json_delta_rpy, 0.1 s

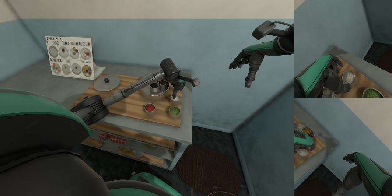R 581 -80 255, 0 0 -100, 91 42 0, 96, tips 15 -12 123, 21 106 124, 4 106 125, -13 107 122, -28 104 102. L 551 124 91, 0 1 -100, -98 18 0, 40, tips 15 -9 124, 15 -84 125, 6 -44 74, -10 -40 66, -21 -39 59. Base. Camera 113 42 505, 57 37 -73, 50 -86 -5

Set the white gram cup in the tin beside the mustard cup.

{}
